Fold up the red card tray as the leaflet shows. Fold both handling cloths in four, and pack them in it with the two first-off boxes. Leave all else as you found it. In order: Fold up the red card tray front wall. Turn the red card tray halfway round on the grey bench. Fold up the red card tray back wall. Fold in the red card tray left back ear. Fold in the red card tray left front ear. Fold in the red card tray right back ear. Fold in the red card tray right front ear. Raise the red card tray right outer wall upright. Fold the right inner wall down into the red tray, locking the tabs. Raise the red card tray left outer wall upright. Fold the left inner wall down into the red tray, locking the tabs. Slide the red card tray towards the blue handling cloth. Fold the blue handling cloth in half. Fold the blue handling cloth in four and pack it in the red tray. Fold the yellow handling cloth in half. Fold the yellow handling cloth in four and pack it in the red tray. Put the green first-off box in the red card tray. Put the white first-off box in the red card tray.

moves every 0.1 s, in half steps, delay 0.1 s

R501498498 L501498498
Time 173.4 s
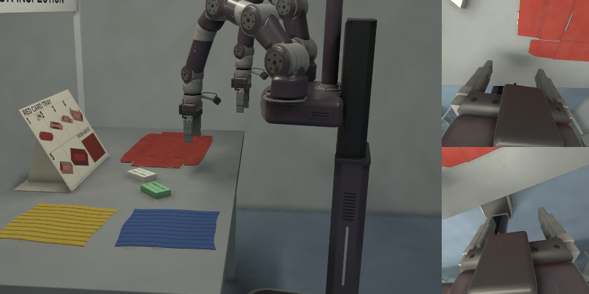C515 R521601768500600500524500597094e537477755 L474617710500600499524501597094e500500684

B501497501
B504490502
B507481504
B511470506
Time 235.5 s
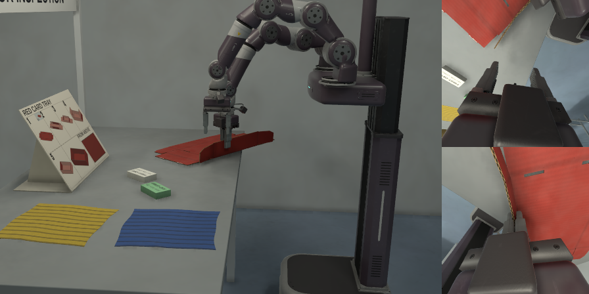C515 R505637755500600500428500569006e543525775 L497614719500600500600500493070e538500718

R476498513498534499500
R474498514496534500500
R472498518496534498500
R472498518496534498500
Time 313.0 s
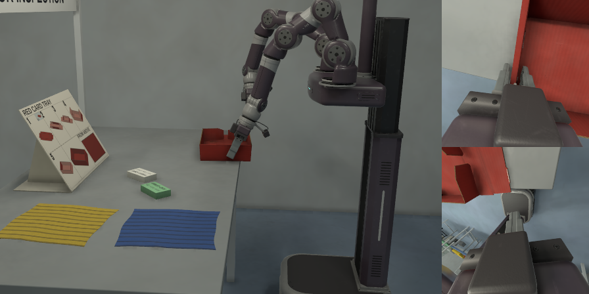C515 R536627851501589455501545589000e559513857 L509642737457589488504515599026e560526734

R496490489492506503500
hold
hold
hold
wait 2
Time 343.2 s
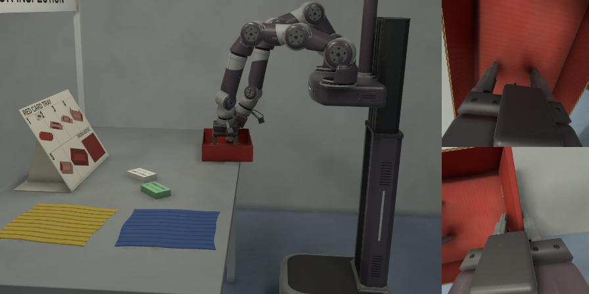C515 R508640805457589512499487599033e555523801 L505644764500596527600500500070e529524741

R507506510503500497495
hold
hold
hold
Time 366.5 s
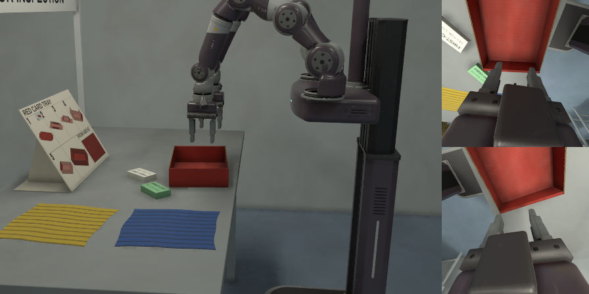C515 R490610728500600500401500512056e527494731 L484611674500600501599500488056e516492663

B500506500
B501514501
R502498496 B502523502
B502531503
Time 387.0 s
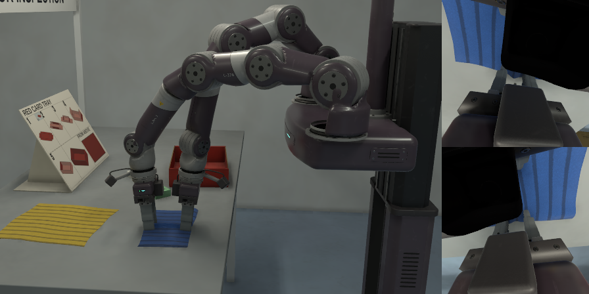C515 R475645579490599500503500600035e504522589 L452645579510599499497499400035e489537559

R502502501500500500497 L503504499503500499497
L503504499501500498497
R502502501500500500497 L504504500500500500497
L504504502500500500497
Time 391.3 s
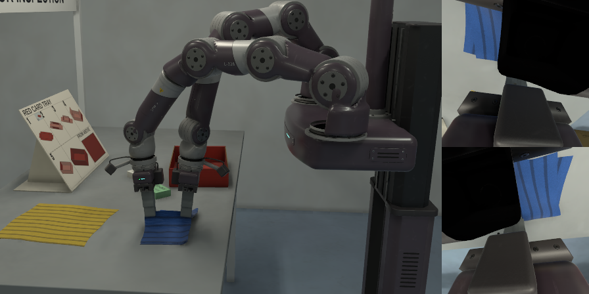C515 R475637579490599500503500600002e505515590 L452637579511599500497500400002e489529558

R502524501500500504500 L501526498
R503528499499500506500 L500532500
R503524499499500506500 L500528500
R503520499500500504500 L502522501
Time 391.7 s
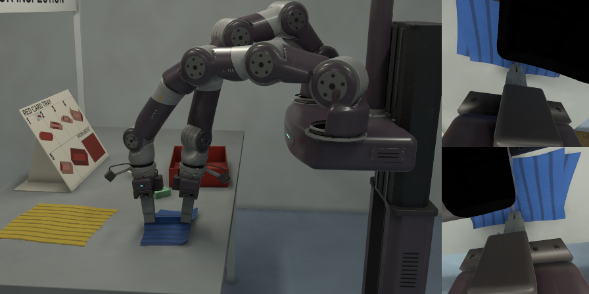C515 R475642579487599500503500600002e506519590 L452643579511599499497500400002e489534558

R503512499500500504500 L502514501
R502506501 L500506500
hold
hold
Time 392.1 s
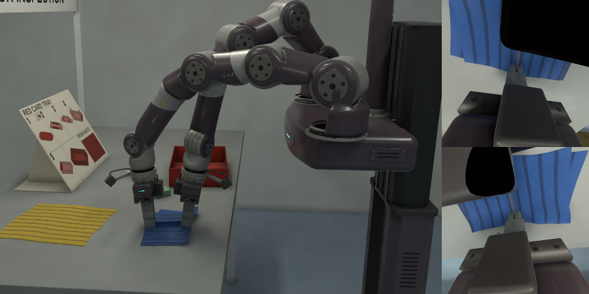C515 R475644579484599500503500600002e508523590 L452645579511599500497500400002e489537559

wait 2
L503502499500500500540
L503502499500500500540
L503502499500500500535
hold
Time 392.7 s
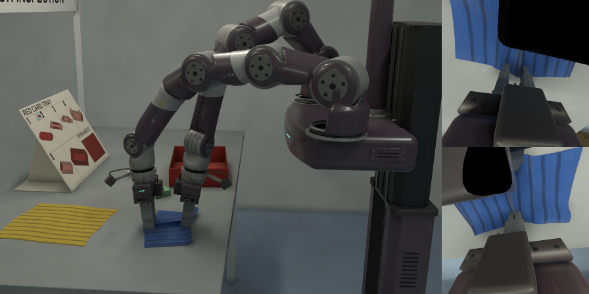C515 R475644579485599500503500600002e508523590 L452645579510599500497500400041e489537558

hold
hold
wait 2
R503498499501498507500 L503494497501498503500
R504496500501496512500 L504490495500496504500
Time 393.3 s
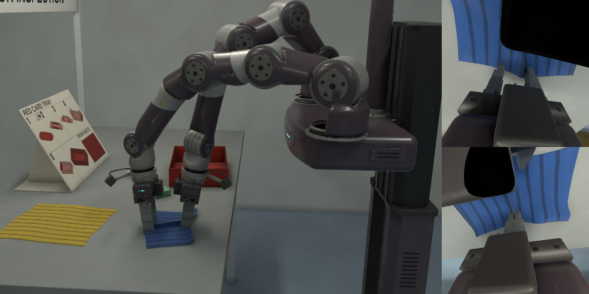C515 R475644579484599500503500600002e508523590 L452645579510599499497500400046e489537559

R504494500500496513500 L509490491499492511500
R504494500499498511500 L514496489500488515500
L512504492500490513500
L507512494501494507500
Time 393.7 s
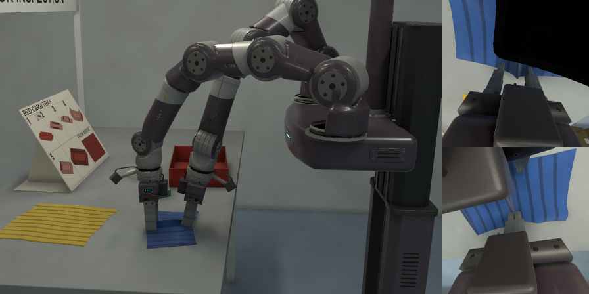C515 R476643579476597500501500600002e517525593 L453644577502600500504500400046e490531559

hold
hold
L503504499
hold
L503502499500500500497
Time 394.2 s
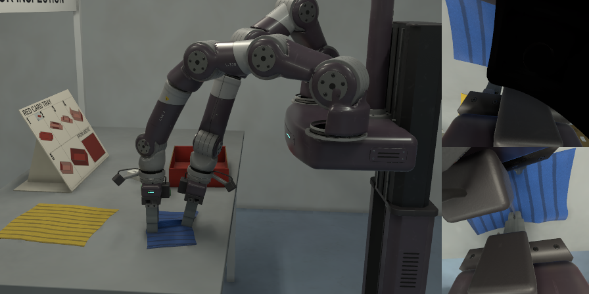C515 R476643579476597500501500600002e517525593 L454645577500600500505500400046e490531559

hold
L503502499500500500497
hold
L503502499500500500497
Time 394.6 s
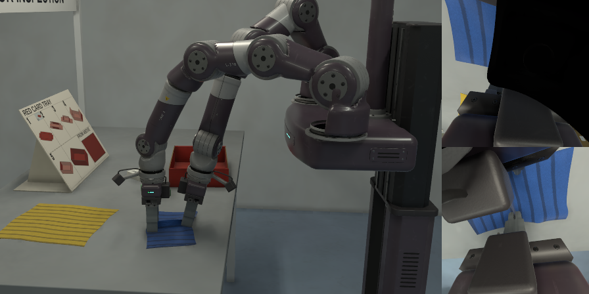C515 R476644579476597500501500600002e517525593 L454645577500600500505500400040e490531559

hold
L503502499501500498497
hold
L503502499500500500497
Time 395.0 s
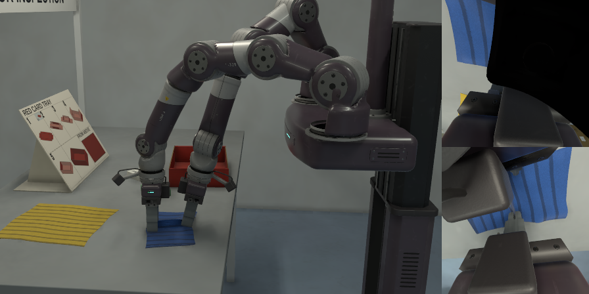C515 R476643579476597500501500600002e517525593 L454645577500600500505500400035e490531559

hold
L504502502500500500497
hold
L503502499500500500497
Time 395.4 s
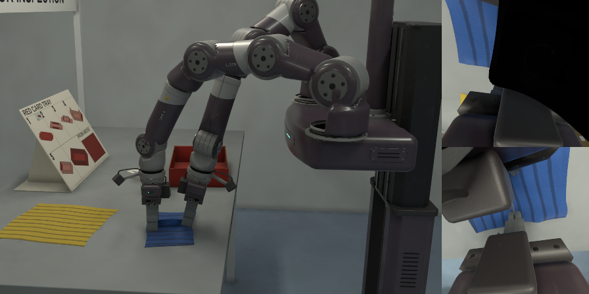C515 R476643579476597500501500600002e517525593 L454645577500600500505500400029e490531559

hold
L503502499500500500497
hold
L503502499501500498497
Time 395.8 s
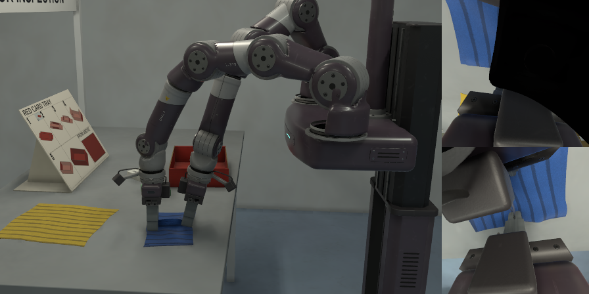C515 R476643579476597500501500600002e517525593 L454645577500600500506500400023e490531559

hold
L503502499500500500497
hold
L503502499500500500497
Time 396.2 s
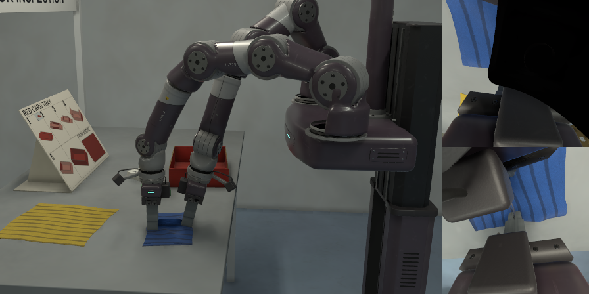C515 R476643579476597500501500600002e517525593 L454645577500600500506500400018e490531559

hold
L503502499500500500497
hold
L503502499500500500497
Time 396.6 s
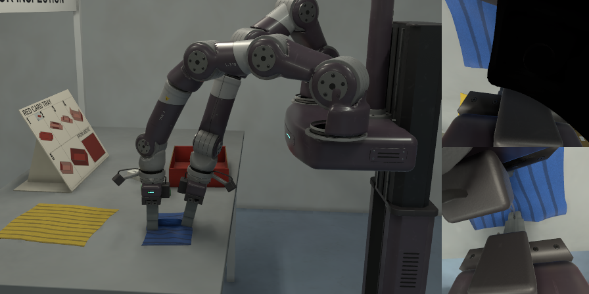C515 R476643579476597500501500600002e517525593 L454645577500600500506500400012e490531559

hold
L503502499501500498497
hold
hold
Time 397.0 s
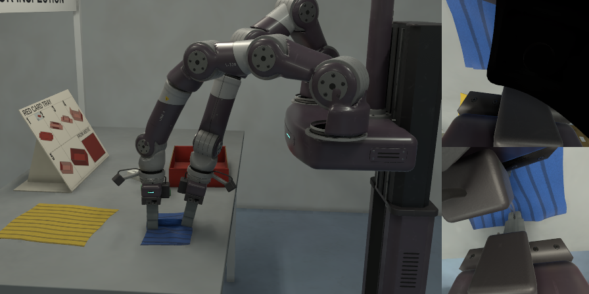C515 R476643579476597500501500600002e517525593 L454645577500600500506500400003e490531559

hold
hold
R503490499501494498500 L502488501
R502478496502488496500 L504472502499502497500
R503460499500492496500 L503452503500504496500
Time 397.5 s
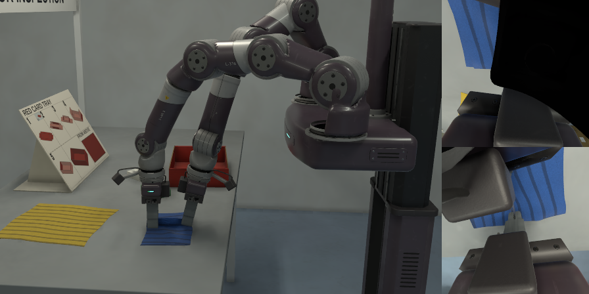C515 R476642578477597500498500600002e517524593 L454644577501600500506500400003e490530559

R504444500500502496500 L504436506501508494500
R506428501501508494500 L507422508499510493500
R509418500501510494500 L507414508499510493500
R511412501500508496500 L509410504500508496500
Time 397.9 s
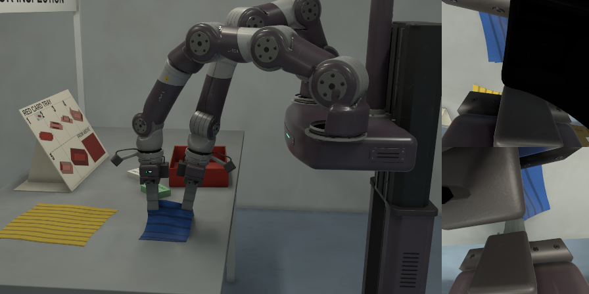C515 R476629578480598500499500600002e515512592 L454630578505600500500500400003e491521558

R512408499502506496500 L512406503
R512408497 L513406501
R512412497e526428510 L512410499e514462493
R512422499e525438512 L512422499
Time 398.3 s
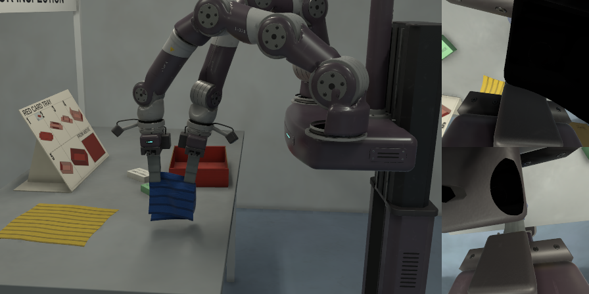C515 R478610578481598501503500600002e519495593 L456610579506600500497500400003e496506557

R509438500 L510436498
R504464500 L506460501
hold
R500498500
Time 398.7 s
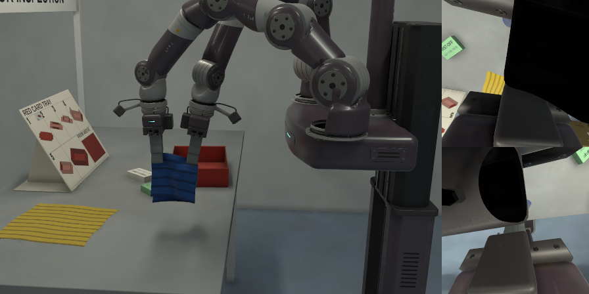C515 R480599578482598501503500600002e524485596 L458600579506600500497500400003e501497554

hold
L503498499500502500500
R504498500
hold
